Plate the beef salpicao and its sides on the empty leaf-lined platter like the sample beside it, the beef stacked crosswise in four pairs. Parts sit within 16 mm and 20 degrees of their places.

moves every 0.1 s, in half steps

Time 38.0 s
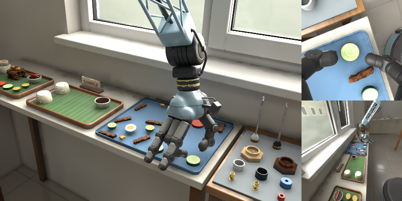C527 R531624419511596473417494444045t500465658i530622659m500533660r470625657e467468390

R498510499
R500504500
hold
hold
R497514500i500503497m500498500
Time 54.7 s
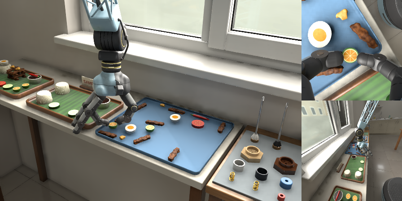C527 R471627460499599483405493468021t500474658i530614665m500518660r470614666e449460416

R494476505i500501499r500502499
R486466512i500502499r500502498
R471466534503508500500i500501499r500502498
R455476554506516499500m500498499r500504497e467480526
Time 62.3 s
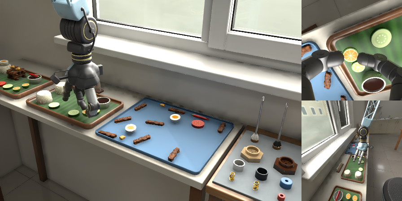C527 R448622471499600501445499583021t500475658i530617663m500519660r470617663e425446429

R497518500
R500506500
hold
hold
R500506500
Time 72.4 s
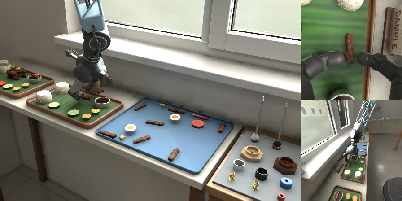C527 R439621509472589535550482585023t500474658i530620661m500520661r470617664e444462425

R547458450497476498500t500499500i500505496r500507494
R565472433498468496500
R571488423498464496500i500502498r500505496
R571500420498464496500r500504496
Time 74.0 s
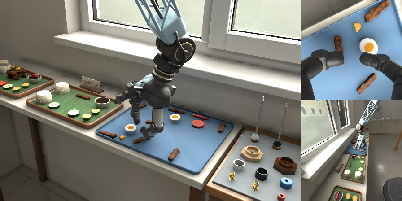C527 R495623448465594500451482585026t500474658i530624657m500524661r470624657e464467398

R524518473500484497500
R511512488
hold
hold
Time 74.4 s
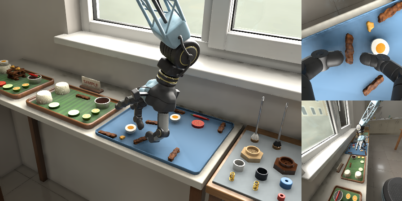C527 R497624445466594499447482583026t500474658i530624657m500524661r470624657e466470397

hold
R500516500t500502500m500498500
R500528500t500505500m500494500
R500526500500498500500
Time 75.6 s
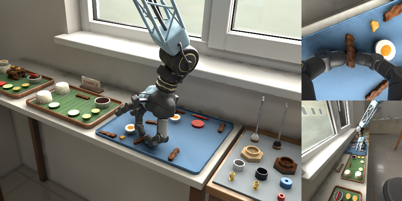C527 R497629445466594498446482583012t500479658i530620660m500514660r470620660e467473398

Ri500494505r500495504
Ri500494505r500494504
R500498500t500502500i500495504r500495504
R500496500i500497502m500497499
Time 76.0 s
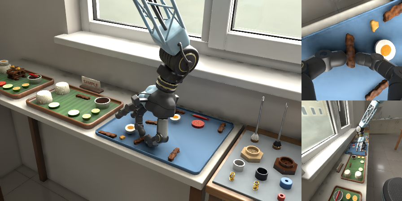C527 R497629445466594498446482583012t500480658i530614665m500514660r470615664e467473398

R500492500i500500499r500500501
R500486500i500502498r500501499
R495474504500502500500i500503498r500502499
R486460510500504500500i500503498r500502498
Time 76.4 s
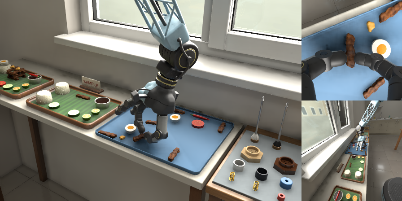C527 R496625446467594499447482583011t500480659i530616664m500514661r470616664e466471397

R464458531500514500500i500502499r500502498
R443466550500526500500i500502499r500501499
R428478564500532500500
R421486567499536502500
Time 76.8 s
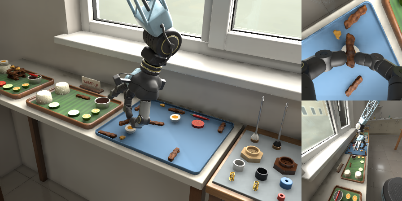C527 R484619457467594505464483592011t500480659i530618663m500514661r470617663e460462400

R418492567499538502500t500501499i500500499r500501499
R420494568502540501500i500501499
R420496568502540501500i500501499
R418498567502538501500m500498499
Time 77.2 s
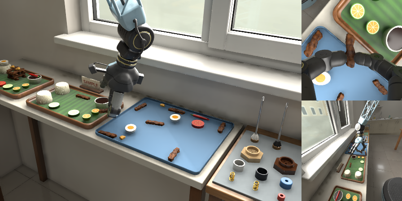C527 R467618471469594514492483598011t500479658i530619662m500514661r470618662e452457407

R417498569500538500500
R417496569500538500500
R419498570503538500500
R419500570503538500500
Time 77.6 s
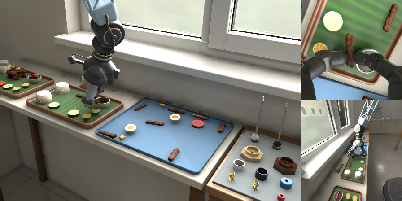C527 R450618486475594522520483596011t500479658i530619662m500514661r470618662e444453416

R421504567500538500500
R423510563500538500500
R435520554502536501500
R451526541503532500500
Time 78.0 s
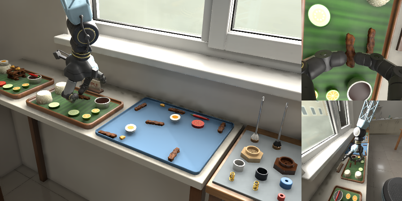C527 R435621499481594528545483588011t500479658i530619662m500514661r470618662e435452426

R474528523501522498500
R489526509500510500500
R497516500
R501506498
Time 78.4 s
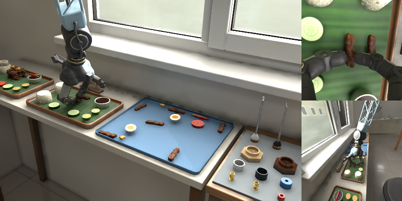C527 R433625501484594529552483584011t500479658i530619662m500514661r470618662e434456430

R500500500501500498500
R500500500
hold
hold
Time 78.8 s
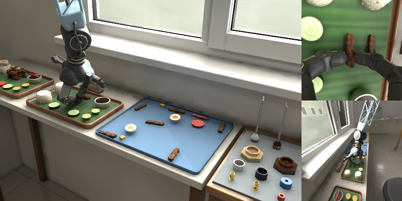C527 R433625501484594530552482584011t500479658i530619662m500514661r470618662e434456430

hold
R500506500m500499500
R500510500t500499500m500499500
R500510500m500501500
hold
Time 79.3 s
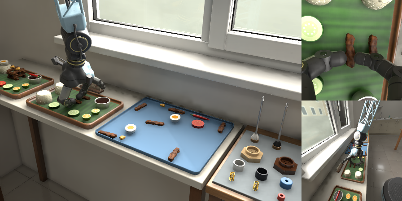C527 R433627501484594529552482584012t500479658i530619662m500514661r470618662e435457430

Rt500498500m500502500
R501494498t500497500i500501499m500504500r500501499
R507478497t500495500i500503497m500508500r500504497
R516462492t500495499i500505496m500508499r500505496
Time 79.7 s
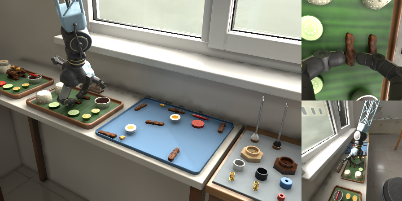C527 R433625501484594530552482584018t500476658i530619661m500518661r470619661e435456429

R543460481497498498500t500497499r500505496e480466486
R571468469495496494500t500499500e481470489
R588480462493494490500i500501499
R596488458489494487500r500501499
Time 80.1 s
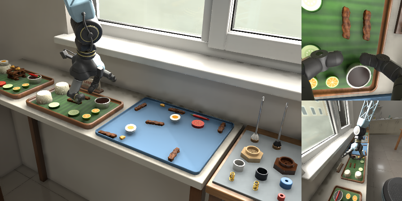C527 R446618495488596526549483586027t500474658i530624658m500523660r470624658e432450426

R596496458489494485500
R595500459488492482500
R597502456488492482500
R596500458488492482500
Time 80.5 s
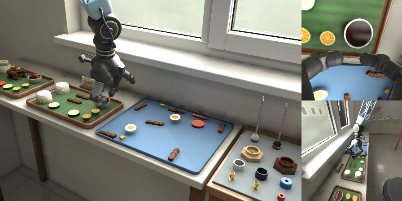C527 R464618487496598519543484589027t500474658i530624657m500524660r470624657e430450428

R596502458490492483500
R596502458490492483500
R597506456489492480500
R593508458489492480500
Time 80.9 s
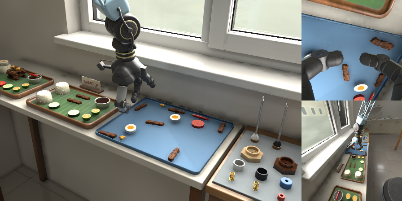C527 R488618476508599512535486593027t500474658i530624657m500524660r470624657e432453429

R581514464493492483500
R570516471493494485500
R545524478495496489500
R522528489
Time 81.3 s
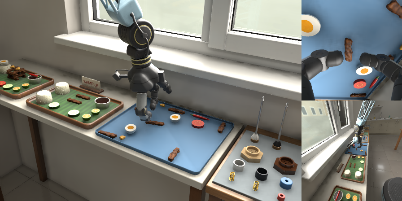C527 R502622470517598507529488595027t500474658i530624657m500524660r470624657e435458431

R508518496
R501506498
hold
hold
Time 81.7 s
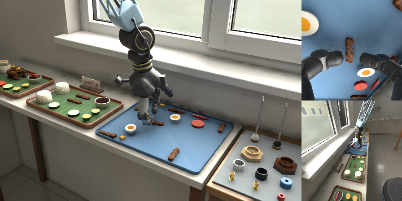C527 R503624469518598507529488595027t500474658i530624657m500524660r470624657e436460432

R501516498t500502500m500498500
R501528498500502500500t500505500m500495500
R500528500t500505500
R499514502t500505500m500495500
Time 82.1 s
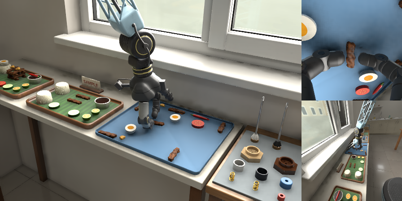C527 R504629469518598507530488595020t500477658i530624657m500520660r470624657e437463433

Rm500495500
Rt500503500m500495500
R500500500t500503499m500495500
Rt500504499m500495500
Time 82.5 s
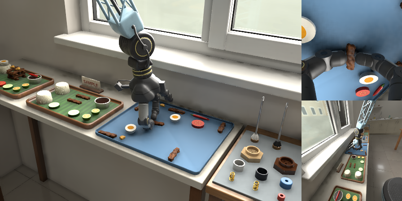C527 R503629469518598507530488595012t500480658i530624657m500515660r470624657e437463433

Rt500500499m500498499
Rt500501499i500495504m500497498r500495504
Ri500493506m500497497r500493506
Rt500503499i500493506m500496498r500493506
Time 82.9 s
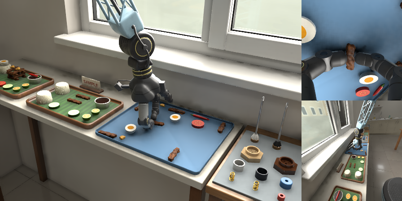C527 R503629469518598507530488595012t500480658i530621660m500515660r470621660e437463433

Rt500502499i500493506r500494505
R500498500i500494504r500494504
R500496500i500497502r500496503
R500492500m500497498r500499501
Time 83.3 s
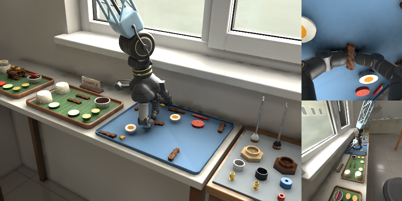C527 R503629469518598507530488595011t500480658i530613666m500515660r470614665e437463433

R500486500i500502499m500497499r500502499e487492505
R497472500500498500500i500502498e482482502
R490460503498496499500i500502498r500502498e481468492
R471452514498484499500i500502498e479458485
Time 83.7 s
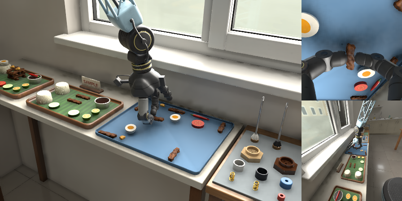C527 R503624469518598507528488595011t500480658i530615665m500515661r470616664e434459432

R450456526500470500500t500501500r500502498e474456484
R430466536500464500500i500502499
R420480541500462500500
R417492542500462500500r500501499
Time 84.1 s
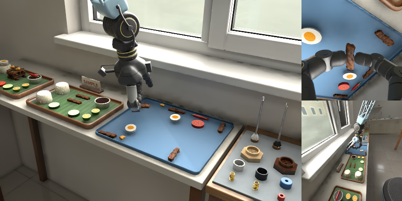C527 R489617476517598511504488599011t500480659i530618662m500514661r470617663e428451430

R416498543500462500500
R416500543499460502500
R414502542499460502500i500501499r500501500
R416502543502462501500
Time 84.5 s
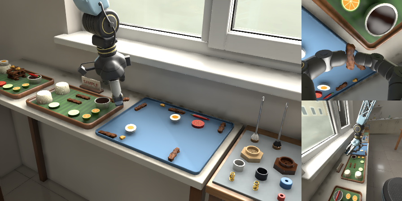C527 R471616485513598515475488596011t500480659i530618663m500514661r470618662e424448431

R416502543502462501500
R416502543500462500500
R416502543499462502500
R413504544499460502500
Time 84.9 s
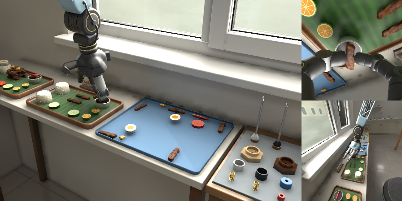C527 R455617493509598518453488587011t500480659i530619662m500514661r470619662e420447433

R417504542500460500500
R418506543502462501500
R422508541502462501500
R437512534500462500500
